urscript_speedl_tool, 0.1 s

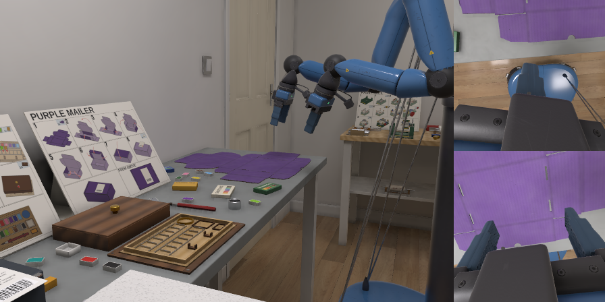R 204 190 1632, -22 97 10, 41 0 91, 94. L 279 189 1387, -29 93 24, 63 0 78, 0. Base. Camera 361, 0 19 98, 100 0 0

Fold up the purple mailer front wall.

speedl(in_tool([-0.018, -0.007, 0.066, 0.00, 0.00, 0.00]), a=5) # right
rq_move(0) # right
speedl(in_tool([-0.029, -0.006, 0.064, 0.00, 0.00, 0.00]), a=5) # left
rq_move(252) # left
set_base([0.000, 0.000, 0.00])
